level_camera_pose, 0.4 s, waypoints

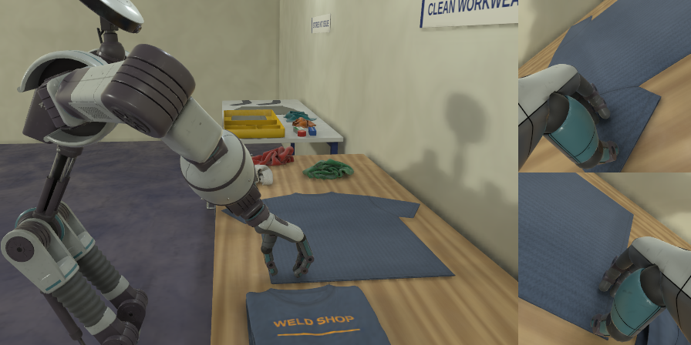R 68 587 1067, 2 100 1, 100 -2 7, 40, tips 21 27 153, 30 88 155, 6 88 154. L -68 588 1526, 2 100 1, -100 2 -7, 40, tips 21 -28 153, 30 -88 155, 6 -88 154. Base. Camera 1417, 0 29 96, 100 0 0
R517647517502600501600498507040t500500500i500500500m500500500 L483647631502600501400502493040t500500500i500500500m500500500 B500500500

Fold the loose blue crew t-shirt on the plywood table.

R517649516503600501600497506040 L482649631503600501400503493040m500499500
